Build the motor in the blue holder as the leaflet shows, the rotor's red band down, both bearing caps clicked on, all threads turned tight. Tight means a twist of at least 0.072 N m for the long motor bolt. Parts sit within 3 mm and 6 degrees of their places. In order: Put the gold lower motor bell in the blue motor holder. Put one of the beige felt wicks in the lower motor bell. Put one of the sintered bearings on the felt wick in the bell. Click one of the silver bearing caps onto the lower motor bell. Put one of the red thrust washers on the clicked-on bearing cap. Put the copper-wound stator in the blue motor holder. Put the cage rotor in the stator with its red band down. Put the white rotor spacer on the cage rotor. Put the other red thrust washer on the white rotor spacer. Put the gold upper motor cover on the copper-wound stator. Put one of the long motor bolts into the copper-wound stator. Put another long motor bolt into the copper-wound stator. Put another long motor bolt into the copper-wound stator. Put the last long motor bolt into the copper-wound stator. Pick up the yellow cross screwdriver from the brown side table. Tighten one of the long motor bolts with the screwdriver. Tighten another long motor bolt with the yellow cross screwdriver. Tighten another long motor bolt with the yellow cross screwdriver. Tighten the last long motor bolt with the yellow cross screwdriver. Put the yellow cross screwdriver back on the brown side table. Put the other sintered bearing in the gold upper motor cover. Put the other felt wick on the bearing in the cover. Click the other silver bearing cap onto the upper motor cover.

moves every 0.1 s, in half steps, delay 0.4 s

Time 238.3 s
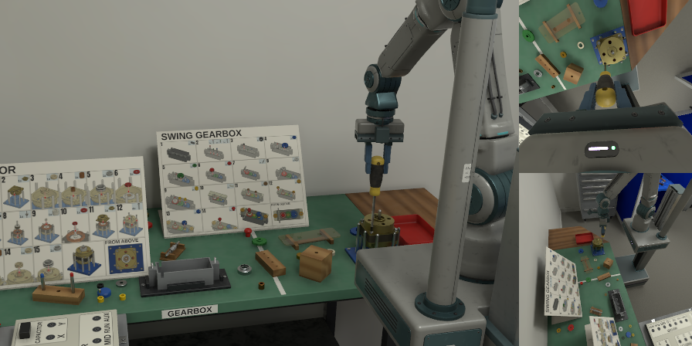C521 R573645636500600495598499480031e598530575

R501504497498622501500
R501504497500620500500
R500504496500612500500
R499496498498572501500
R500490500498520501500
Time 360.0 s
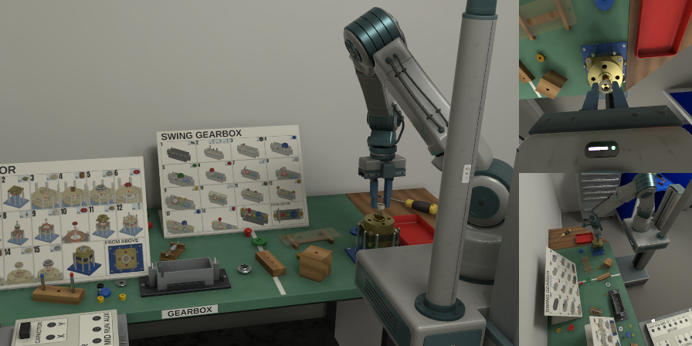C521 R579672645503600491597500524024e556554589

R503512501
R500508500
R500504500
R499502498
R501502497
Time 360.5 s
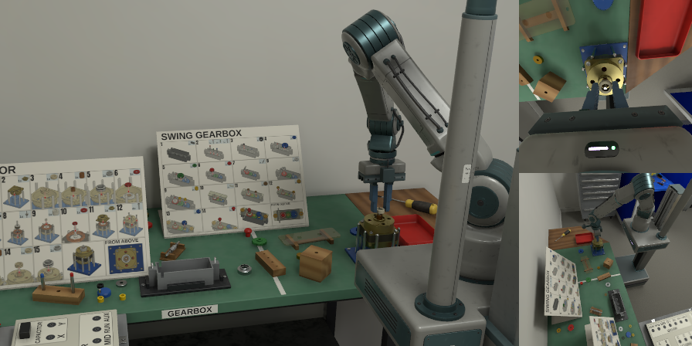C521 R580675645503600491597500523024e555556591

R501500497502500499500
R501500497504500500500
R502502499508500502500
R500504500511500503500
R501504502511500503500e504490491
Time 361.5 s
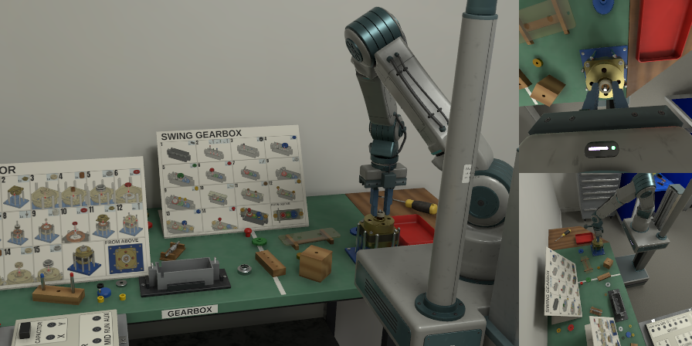C521 R580677645501600500597499523024e557554590

R502502499
hold
hold
hold
hold
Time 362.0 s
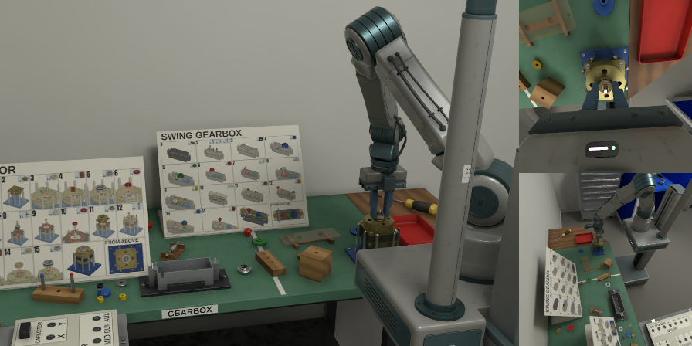C521 R579678645501600501597499523024e557554590

R500502500
hold
R500502500
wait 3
R500500500500500500506
hold
hold
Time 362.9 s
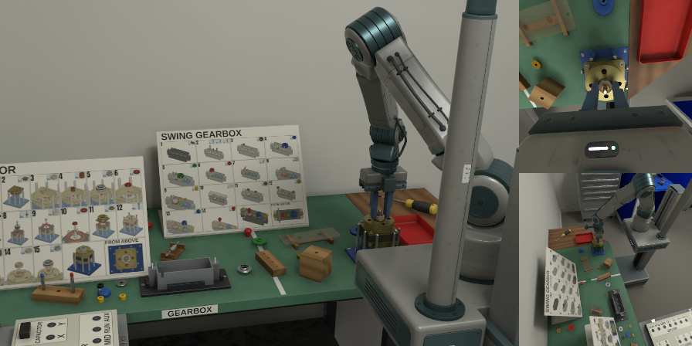C521 R580679645501600501597499523025e557554591

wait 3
R500486500
R500470500
R496450498
R483442496
R450462488e486490450
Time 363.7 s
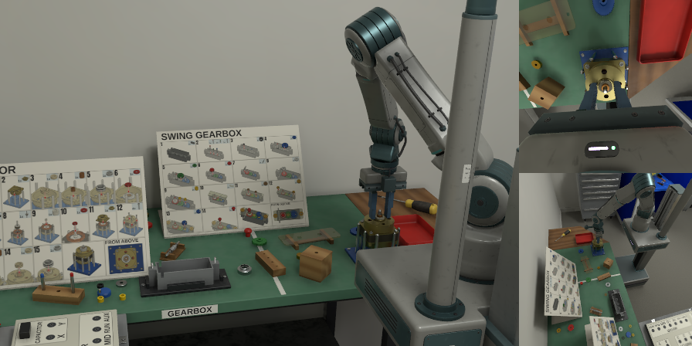C521 R580679645501600501597499523031e557554590

R416492481e463508452
R394518476e453522458
R390528474500500500503e451528462
R389532472
R387532473500500500500
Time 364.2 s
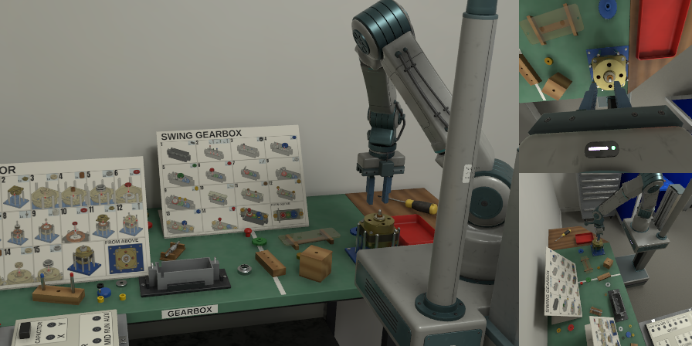C521 R572668643500600501597500523031e555550578

R387532473
R387530473e453542466
R388530475e453548466
R387532473e455550469
R388532475e460550473
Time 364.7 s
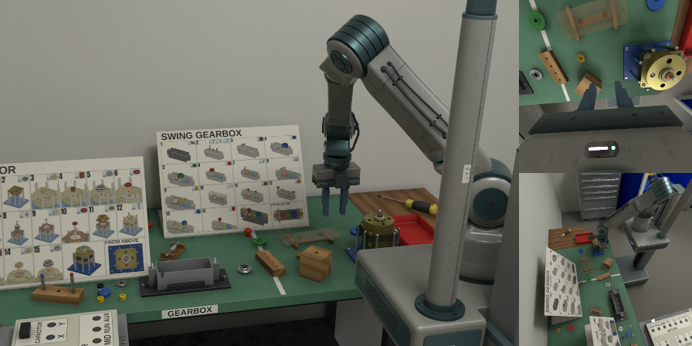C521 R542675636501600501597499523034e542559569

R390532474e462552476
R393534475e464554480
R401538476e468556487
R428548483e472554496
R461558491
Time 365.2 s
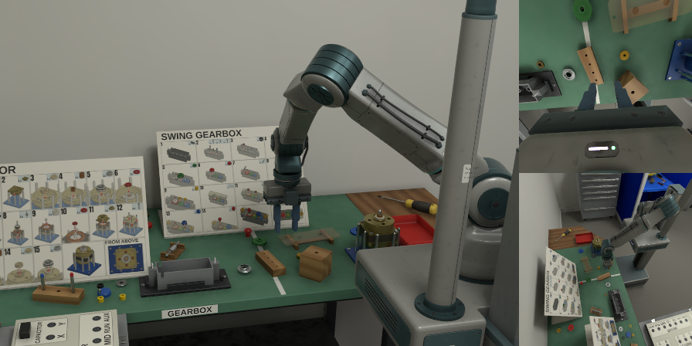C521 R512684628501600501597499523034e531573560

R486550499
R497536499
R500516500
hold
hold
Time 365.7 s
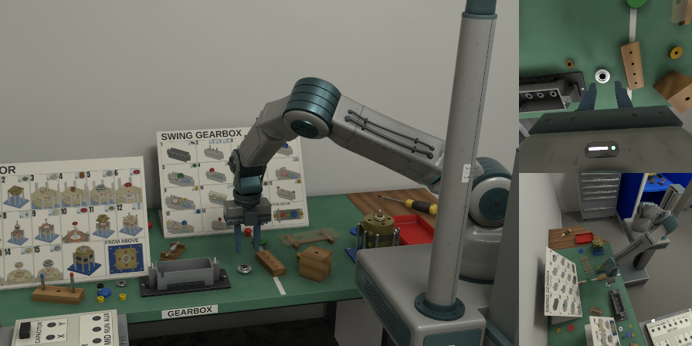C521 R493695623501600501597499523034e524585559

hold
hold
hold
hold
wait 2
R500512500
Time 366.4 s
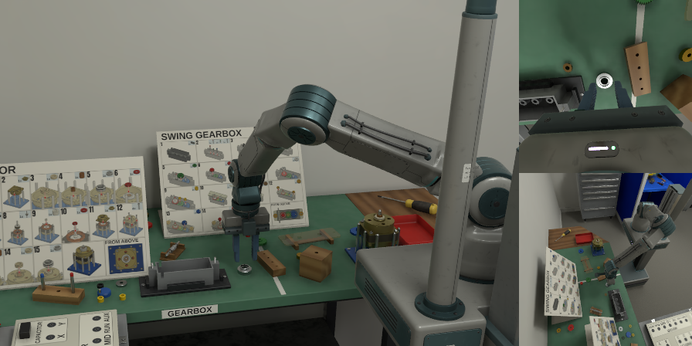C521 R493700623500600501597499523034e523587560

R497524499
R497528499
R498524501
R500514500
R500506500
hold
R502500499500500500479
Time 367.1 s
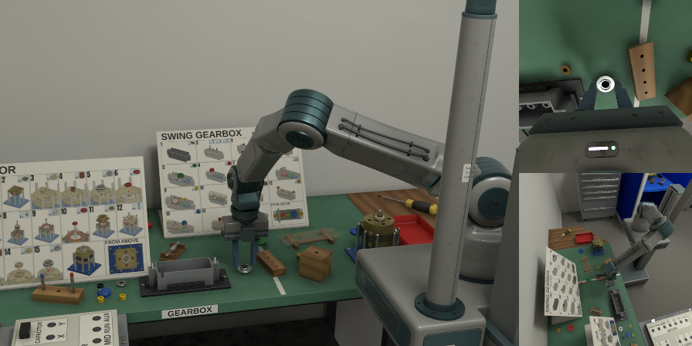C521 R492705623501600501597499523034e522591561

hold
hold
hold
hold
hold
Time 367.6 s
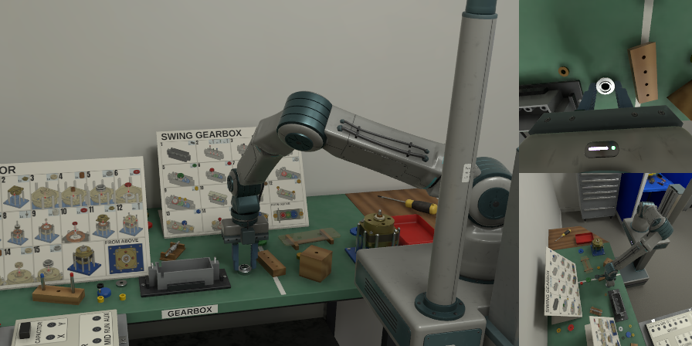C521 R492706623500600501597499523023e522591562

R500484500
R506468501
R528458507e512468493
R555456513e518458498
R581454521e527444509
R603454526e533438519
R613456527e538436524
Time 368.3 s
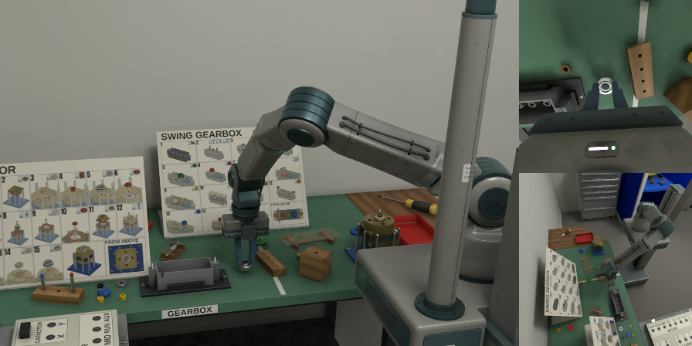C521 R494700623501600501597499523023e524587560

R613456527e542440526
R613456527e543444528
R613454527e546446528
R615454526e548448529
R615456526e548452529
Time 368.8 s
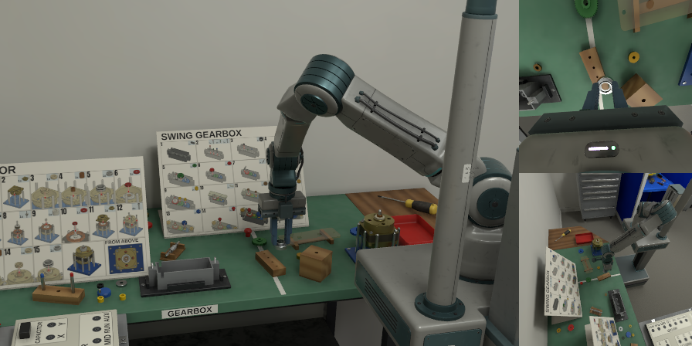C521 R518690629500600501597500523023e531574564

R613456527e549456531
R613456527e551460530
R611456528500500500500e553464529
R606458527e550468528
R594466522e542476526
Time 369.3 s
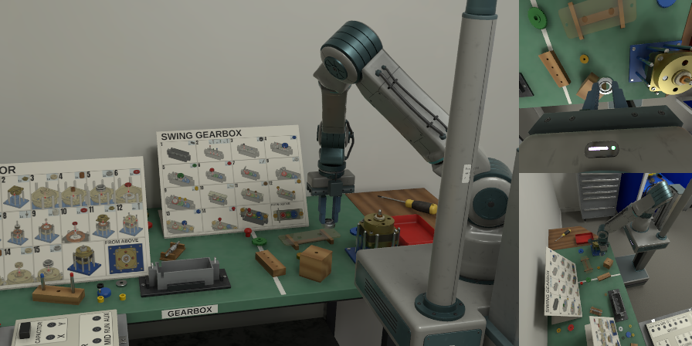C521 R548677637500600501597500523023e543559572

R576480517e531486523
R544502510
R517518504
R503516501
R500506500
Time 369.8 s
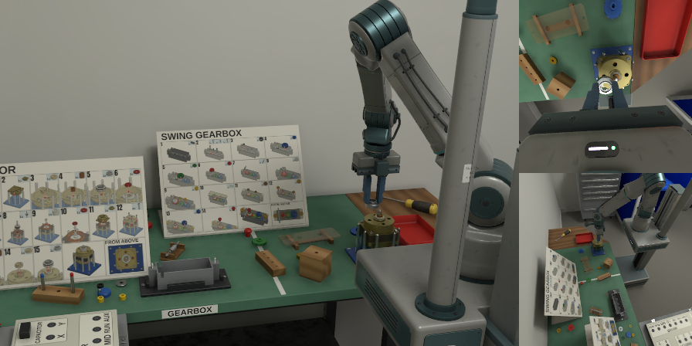C521 R578667644500600501597500523023e558549582

hold
hold
hold
R500500500
hold
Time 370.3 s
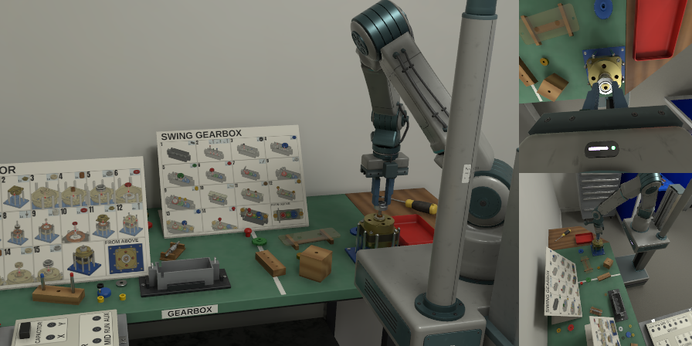C521 R580670645501600501597499523023e558550584

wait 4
R500502500
R500506500497500502500
R501510502494500501500
R502510503494500501500
R498510501495500503500
R500512500495500503500
R501512502494500501500
R501510502492500502500
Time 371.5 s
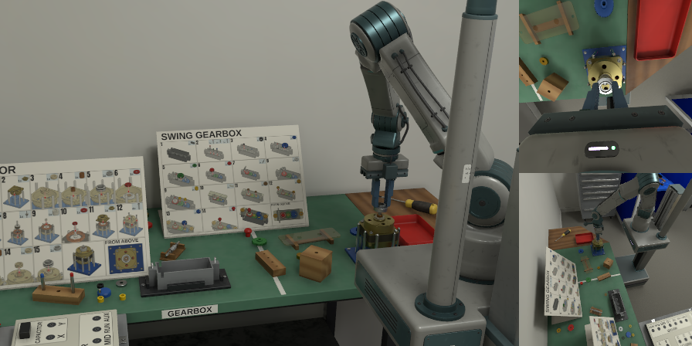C521 R580671645500600497597501523023e558552587

R500510500492500502500
R500512500495500503500
R500510500497500502500
R500506500
R500504500
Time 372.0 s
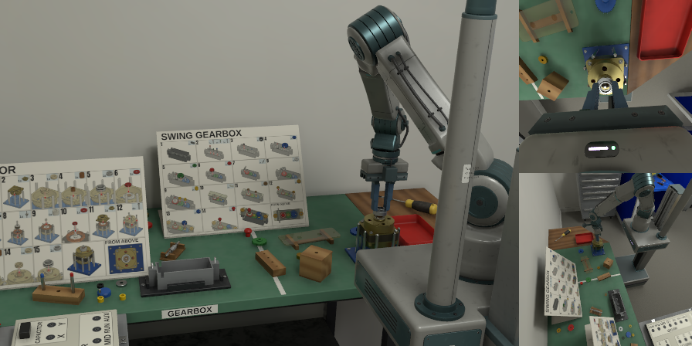C521 R580674645498600492597504523023e558554591

R500504500
R499502498
R501500497502500499500
R501500497505500497500
R501500497510500496500
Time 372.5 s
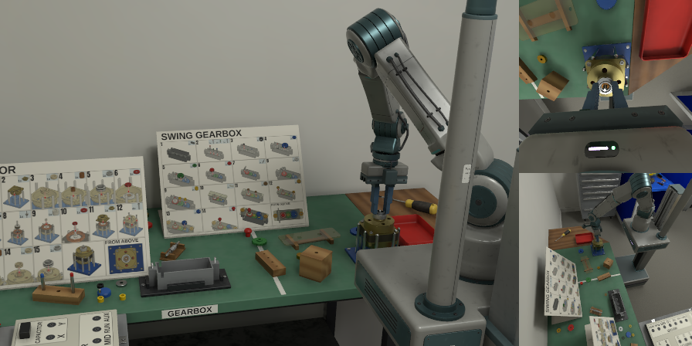C521 R580676645497599490597506523023e558556594

R499500498510500496500
R499500498508500498500
R499502498506500499500
R500502500506500499500
R500502500506500499500
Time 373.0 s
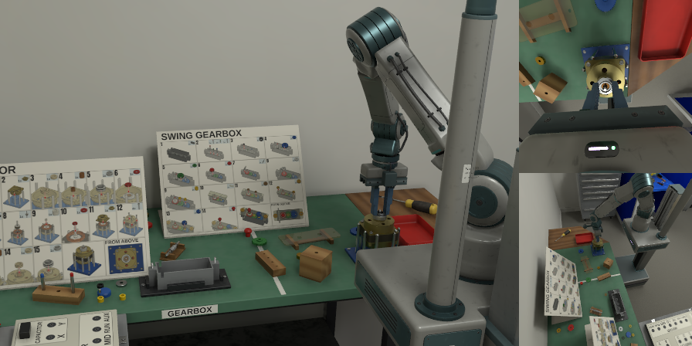C521 R580677645499600495597503523023e557555592

hold
hold
R500504500
R500508500
R500510500
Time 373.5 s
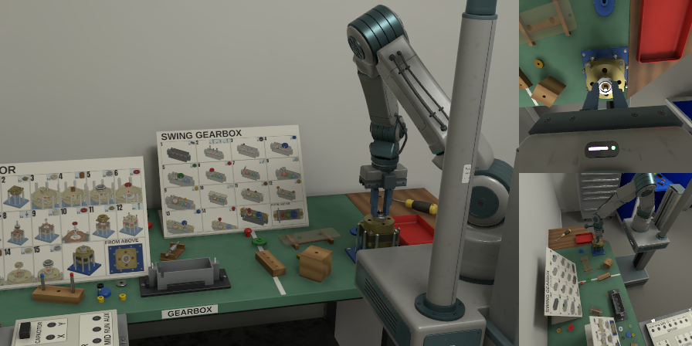C521 R579677645500600501597500523023e557553589

R500516500
R500520500
R500524500e488518512
R500526500e487518513
R500528500e492516517
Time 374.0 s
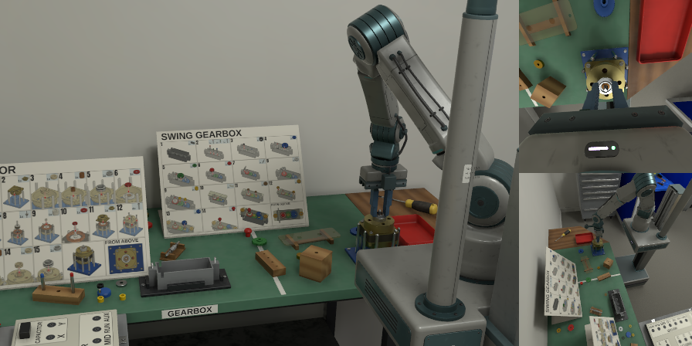C521 R579677645500600501597500523023e558553590

R500530500e496514517
R500528500
R500522500
R500516500
R500510500
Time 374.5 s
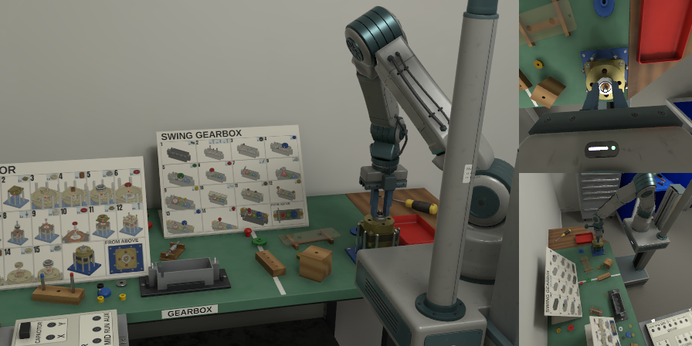C521 R579678645500600501597500523023e557554590

R500504500
R500500500
R500496500
hold
hold
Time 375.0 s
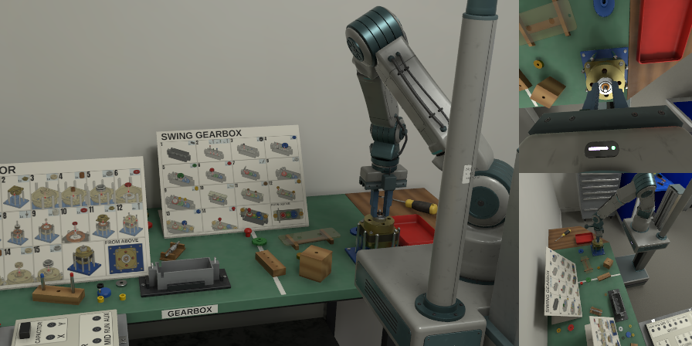C521 R579678645500600501597500523023e557554590

hold
R500498500
R500498500500500500510
R500498500500500500507
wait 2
R502498499
R502486499
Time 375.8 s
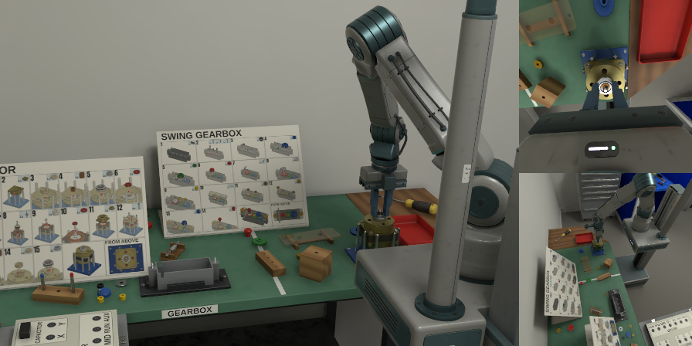C521 R579678645500600501597500523033e557554590

R500470500500500500508
R500446500
R500426500500500500520e513468452
R502406492e521460435
R506400482
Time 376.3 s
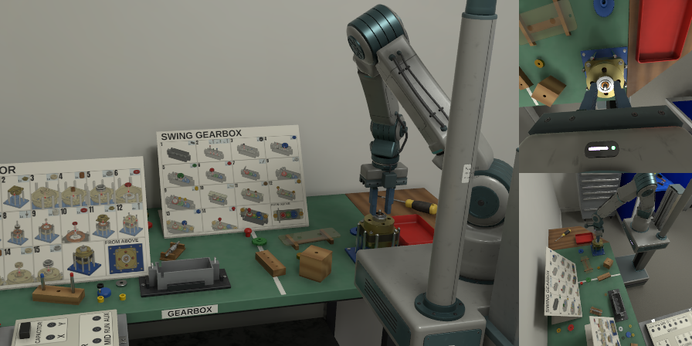C521 R580675645500600501597500523032e557553589

R512416467
R517442455499500498500
R512480462
R505508478499500498503
R503514493
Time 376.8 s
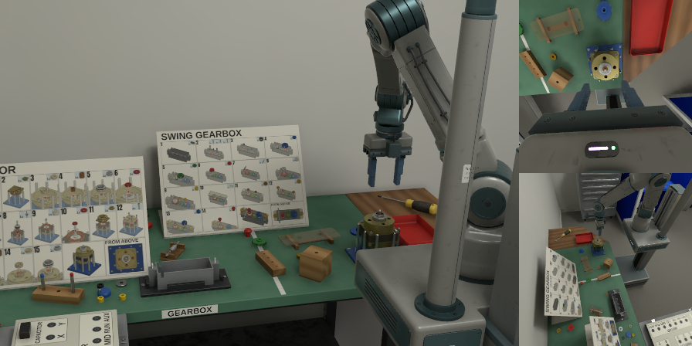C521 R580653642500600501597500523058e564543575

R502506499
hold
hold
hold
hold
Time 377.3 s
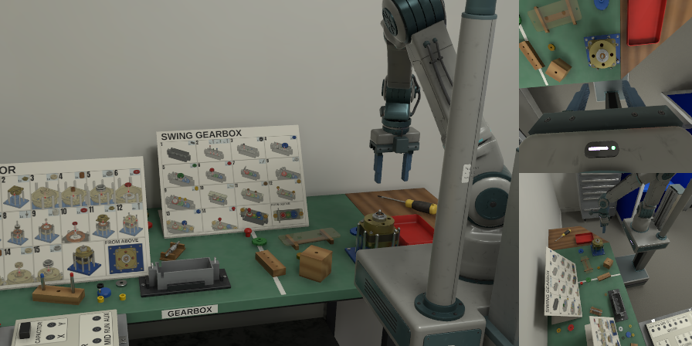C521 R583650636501600501597499523061e570538566

hold
hold
hold
hold
hold
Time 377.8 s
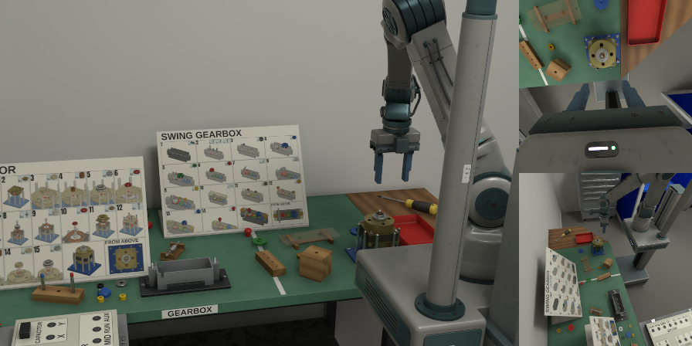C521 R583650635501600501597499523061e570538566

hold
hold
hold
hold
hold
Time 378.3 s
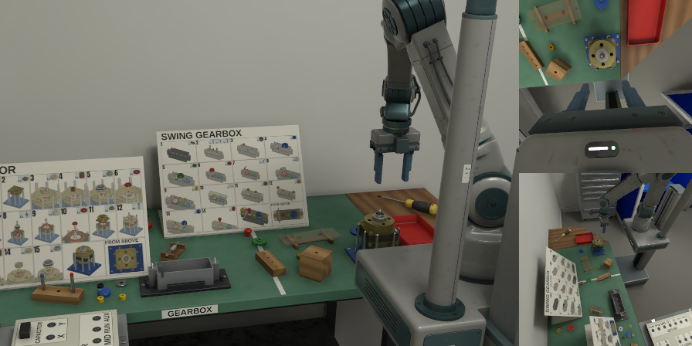C521 R583650636501600501597499523061e570538566

done
